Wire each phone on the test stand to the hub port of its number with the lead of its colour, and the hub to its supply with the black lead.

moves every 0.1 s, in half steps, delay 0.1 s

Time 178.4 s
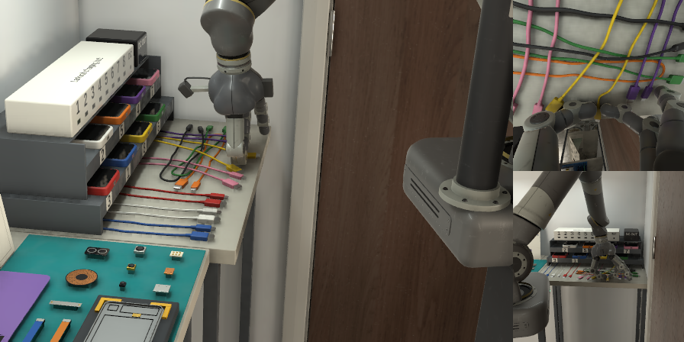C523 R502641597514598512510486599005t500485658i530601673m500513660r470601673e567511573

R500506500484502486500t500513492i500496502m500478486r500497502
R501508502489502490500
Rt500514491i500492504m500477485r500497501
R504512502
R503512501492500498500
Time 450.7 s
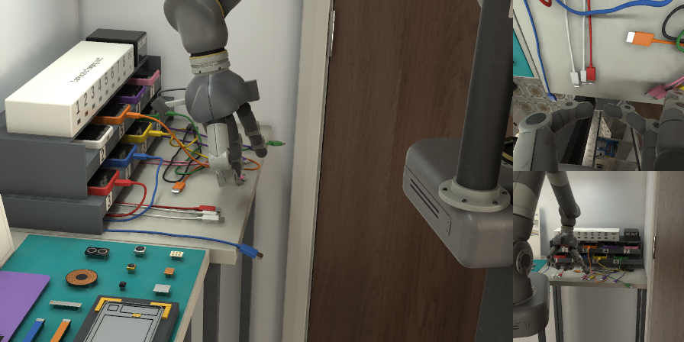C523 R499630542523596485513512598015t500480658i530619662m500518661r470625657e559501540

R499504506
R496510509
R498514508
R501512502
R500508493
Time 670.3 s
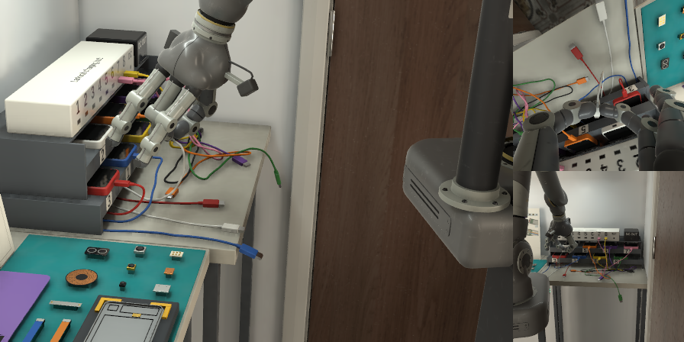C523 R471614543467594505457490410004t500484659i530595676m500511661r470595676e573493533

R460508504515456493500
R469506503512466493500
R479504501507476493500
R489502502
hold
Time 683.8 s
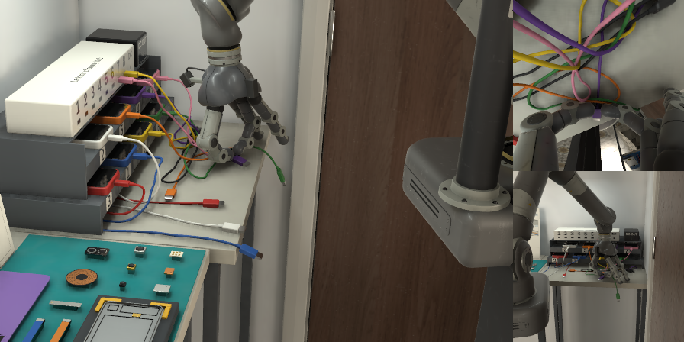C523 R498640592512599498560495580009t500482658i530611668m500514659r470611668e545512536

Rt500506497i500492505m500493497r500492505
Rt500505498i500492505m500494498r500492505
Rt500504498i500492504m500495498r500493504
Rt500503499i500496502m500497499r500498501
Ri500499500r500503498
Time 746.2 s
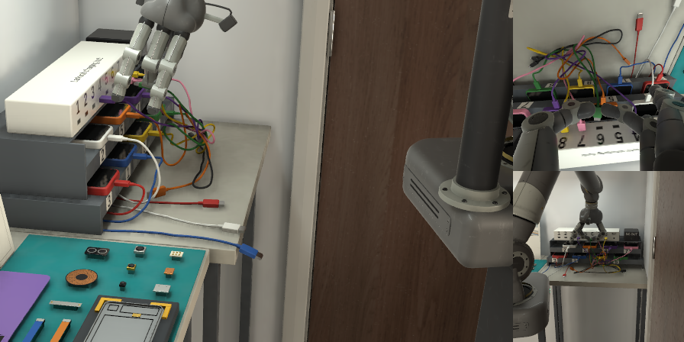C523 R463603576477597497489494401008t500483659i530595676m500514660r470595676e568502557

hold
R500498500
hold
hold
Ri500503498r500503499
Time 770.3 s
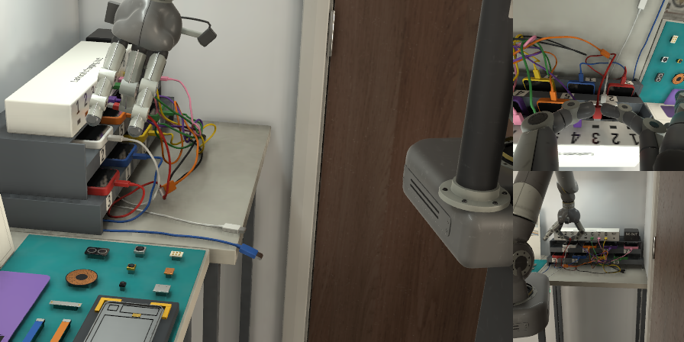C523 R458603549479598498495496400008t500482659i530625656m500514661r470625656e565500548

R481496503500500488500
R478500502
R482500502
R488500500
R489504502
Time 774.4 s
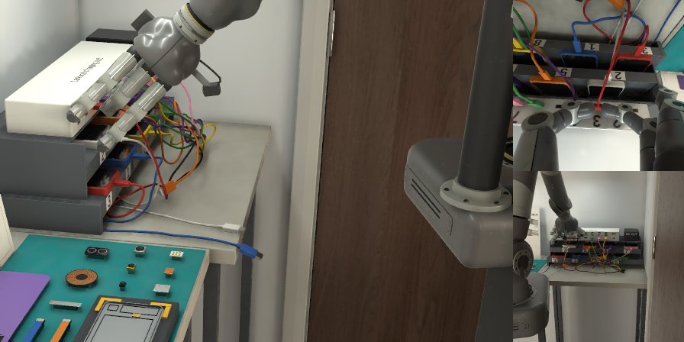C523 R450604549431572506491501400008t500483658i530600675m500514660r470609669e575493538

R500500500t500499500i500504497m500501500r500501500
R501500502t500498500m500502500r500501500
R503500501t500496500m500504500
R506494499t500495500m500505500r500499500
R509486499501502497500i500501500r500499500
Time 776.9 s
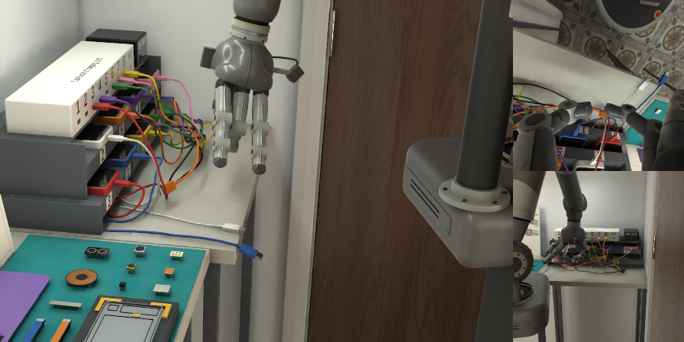C523 R494620554481598489522493403018t500478658i530623659m500519660r470624657e584492548

R512476497499548498500
R518468496496566498500
R521464496495578496500
R519462497495584496500
R519464497492586495500
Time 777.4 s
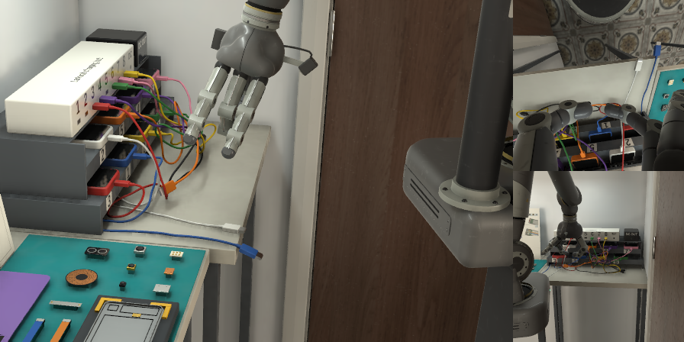C523 R499612553479598498459490409018t500478658i530623659m500519660r470624657e592487536

R518468498488590496500
R516472499486594497500
R513476499485594498500
R512480497484594501500
R510486501487588501500
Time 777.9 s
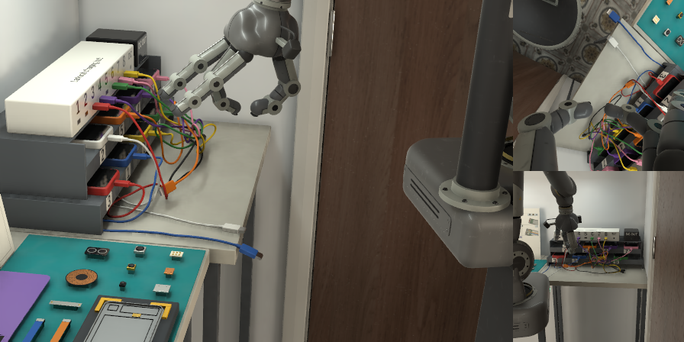C523 R503604553482598502404483477018t500478658i530623659m500519660r470624657e598486529

R506492499491570501500
R503496498496556500500
R502498499498552501500
R501500497498552501500
R500502496499552498500
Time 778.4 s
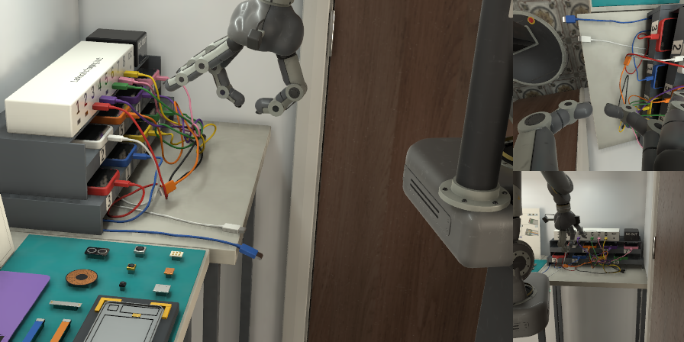C523 R504603553483598508408482535018t500478658i530623659m500519660r470624657e599485527

R498504497502552496500
R496506498502552496500
R496508498500556496500
R495512496499570491500
R491514496498580489500
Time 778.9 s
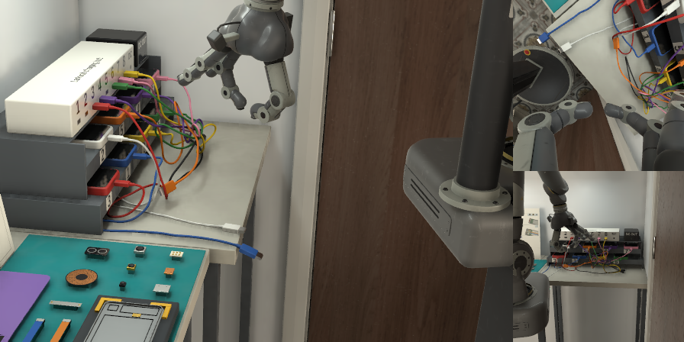C523 R504605552495599514441486579018t500478658i530623659m500519660r470624657e592487531

R483518496496590490500
R479520497494600494500
R473524498492604495500
R468526499490604499500
R462528500492604505500
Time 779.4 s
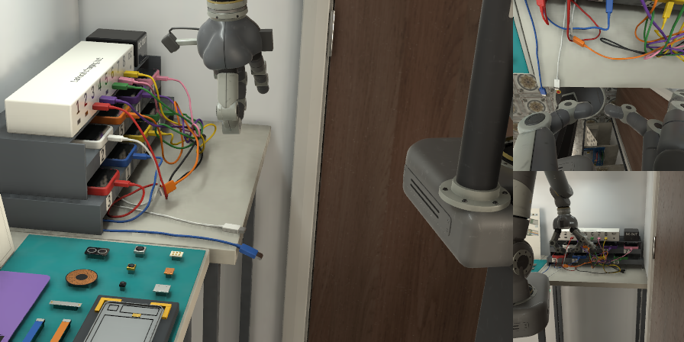C523 R498611551511599504530493595018t500478658i530623659m500519660r470624657e575493538

R458528500494604509500
R455532500496600509500
R454538498496592509500
R457540499498582508500
R460540499500570507500
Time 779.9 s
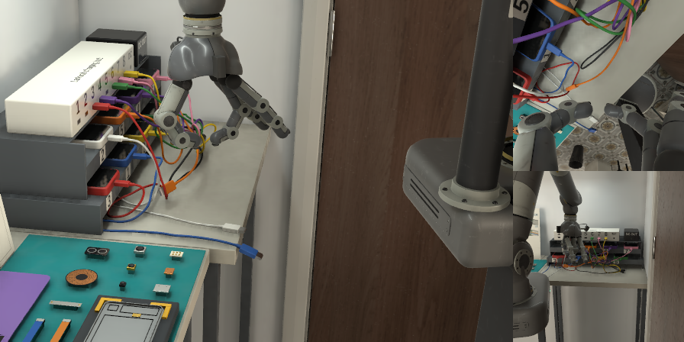C523 R485621550502600493594500534018t500478658i530623659m500519660r470624657e565498540

R464536499500556507500
R471528499500544504500
R486516500499526503500
R494506499501510502500
hold
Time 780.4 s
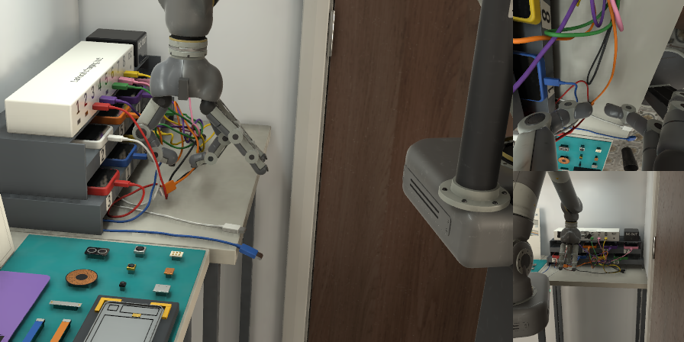C523 R479627550497600493600503500018t500478658i530623659m500519660r470624657e560501539

R502498499
hold
hold
R499508498
R496518498500502500500
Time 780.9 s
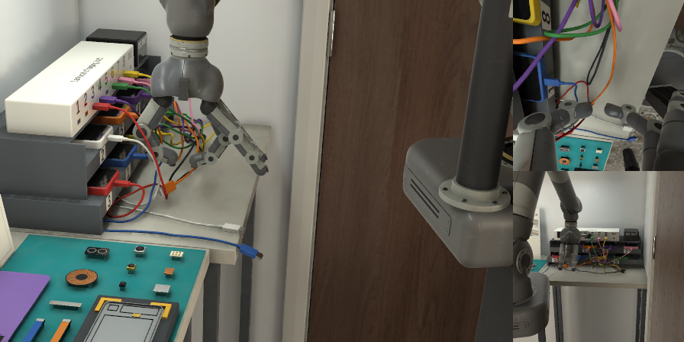C523 R479628550497600493600503500018t500478658i530623659m500519660r470624657e560501539

R495524496499504498500
R497524495499504498500
R497524495
R497522495500502500500
R499516494
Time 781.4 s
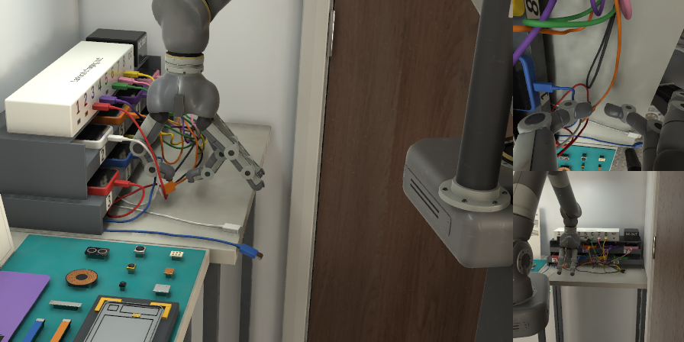C523 R477634548498600493600502497018t500478658i530623659m500519660r470624657e555504540

R499512494
R500508496
hold
hold
hold
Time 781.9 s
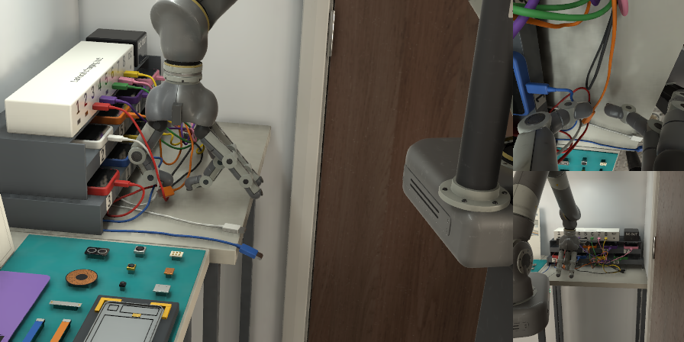C523 R477636548498600493600502497018t500478658i530623659m500519660r470624657e555505540

hold
hold
hold
Rt500499500
hold
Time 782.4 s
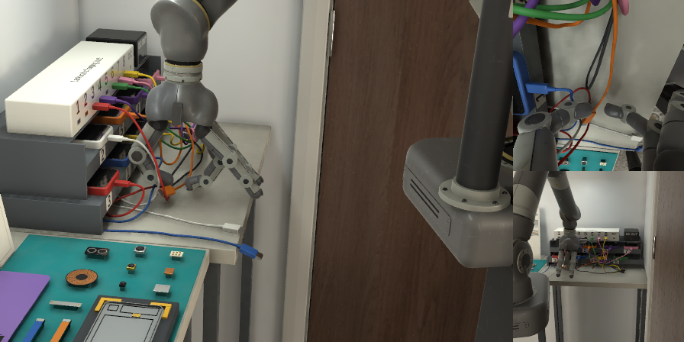C523 R477636548498600493600502497018t500478658i530623659m500519660r470624657e555505540

hold
hold
R500502500t500502500i500502498m500498500
R500504500t500505500m500495500
R500504500m500495500
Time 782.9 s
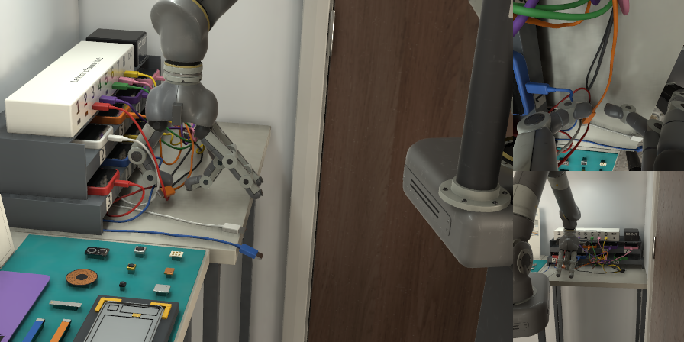C523 R477637548498600493600502497016t500479658i530623659m500518660r470624657e554505540

Rt500505500i500502498m500495500
Rt500504500m500495500
Rt500504500m500495500
Rt500499500m500494500
Rm500494500
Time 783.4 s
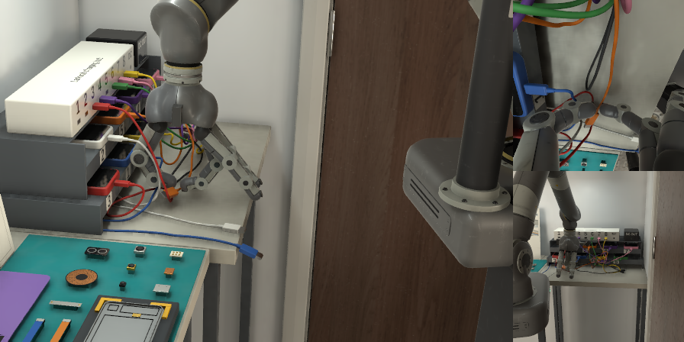C523 R477637548498600493600502497003t500484658i530622660m500510661r470624657e554505540

Rm500494499
Rm500494499
R506496506501498497500t500503499m500497498r500500501
R513490513501494497500t500508496i500499500m500491494r500496504
R520488516501490497500t500514493i500496503m500485489r500493506
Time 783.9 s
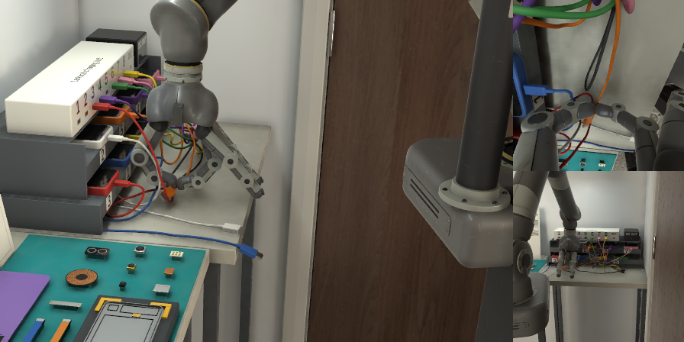C523 R478636549499600493600501499000t500484658i530621660m500504659r470624657e555505540

R523490514500486496500t500512494i500493505m500486491r500493506
R522494510500484496500t500512494i500494504m500485490r500492506
R520498506501486497500t500513493i500496503m500483489r500492506
R514498503499492498500t500514491m500480486r500492506
Rt500515490i500501499m500479485r500492505
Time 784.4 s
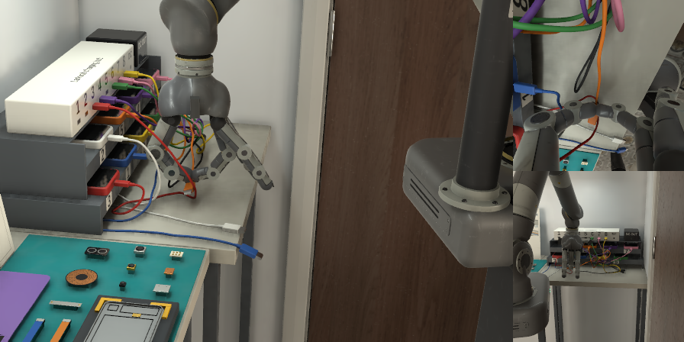C523 R484634551502600493599498511000t500486658i530608671m500504659r470612667e558503541

Rm500478484r500492505
Rr500492505
Ri500502498m500478485r500492505
Rr500493504
R499500503t500516490r500496502
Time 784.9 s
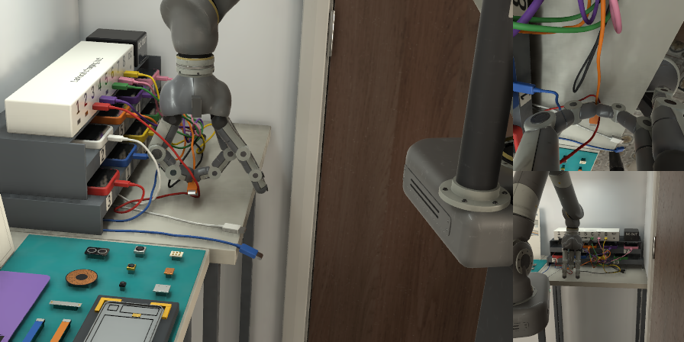C523 R484634551503600493599498511000t500486658i530602674m500504660r470601674e557503541

R500498512500504500500m500478484
R501498521500506500500r500499500
R504498528r500498500
R505498530502500499500r500498501
R506498529501496497500r500497501
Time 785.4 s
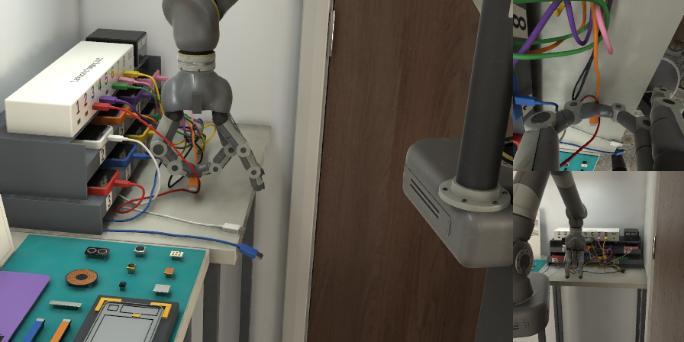C523 R484634557503600493600498508000t500486659i530602674m500504660r470597675e558503543

R508498524501494497500
R504500514
hold
hold
hold
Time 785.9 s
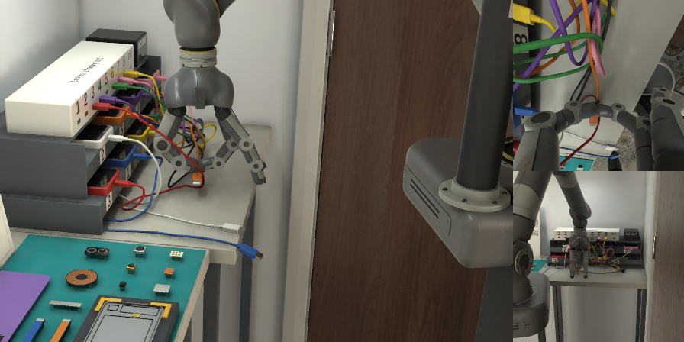C523 R485634560504600494599496511000t500486659i530602674m500504660r470595676e557504544

hold
R497504499t500515490i500509494m500479485r500501500
R496506500t500509494i500508495m500489491r500510495
Rt500499498i500514490m500505498r500520489
R500502500t500493500i500521484m500514500r500519489
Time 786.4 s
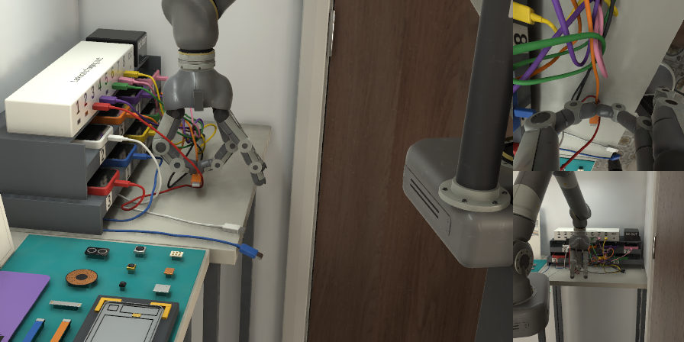C523 R485635561504600494599496511000t500486658i530607671m500505659r470603672e557505545

Rt500492500i500518486m500515501r500516489
Rt500492501r500513490
Rt500493500i500505496m500505501r500510492
Ri500502498m500501500
Rm500499500
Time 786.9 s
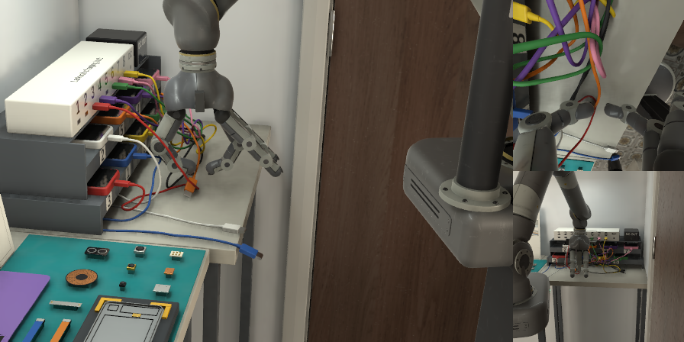C523 R485635560504600494599497511017t500480657i530624658m500519660r470624657e557504545

R496498500t500495501
hold
hold
Rt500496502
hold
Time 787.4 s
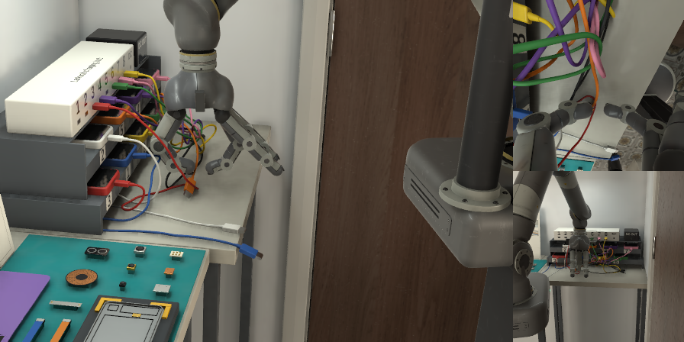C523 R485635561504600494599497511017t500478657i530625657m500518660r470625657e557504545

Rt500497502
Rt500497502
hold
Rt500498502
hold
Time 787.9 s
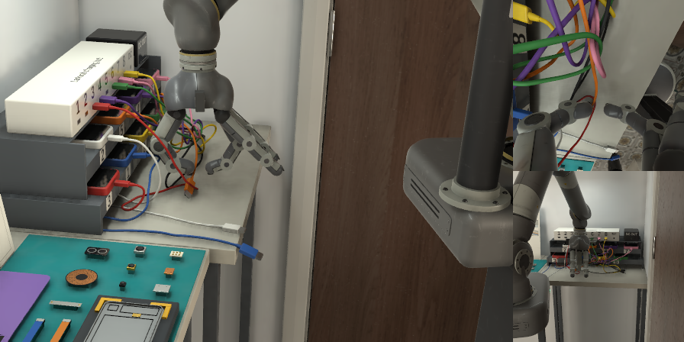C523 R485635561504600494599497511017t500478658i530625657m500518660r470625657e557504545

hold
Rt500498501
hold
Rt500498500
hold
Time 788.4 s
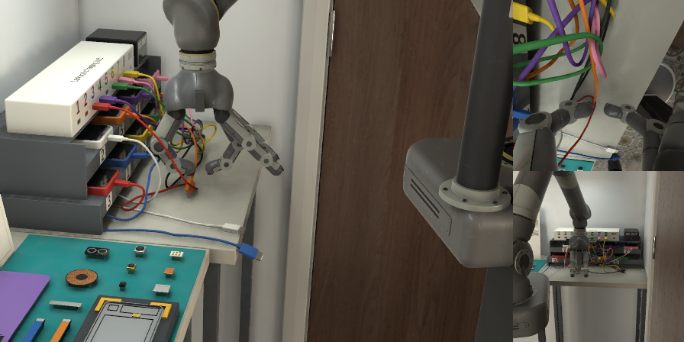C523 R485635561504600494599497511017t500479659i530625657m500518660r470625657e557504545

hold
Rt500498500
hold
hold
R499490506
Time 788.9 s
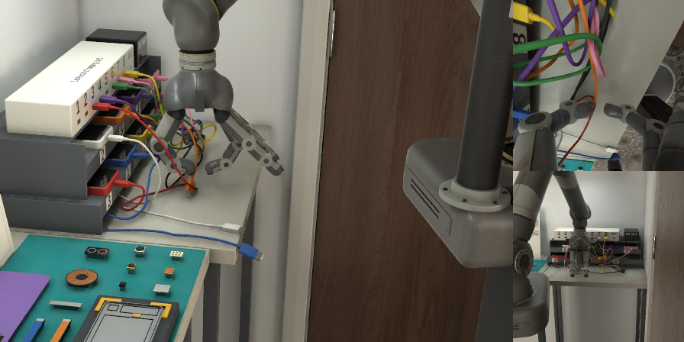C523 R485635560504600494599497511016t500479658i530625657m500518660r470625657e557504545

R503482512
R508480521
R510486527
R511490526t500501500
R512494519
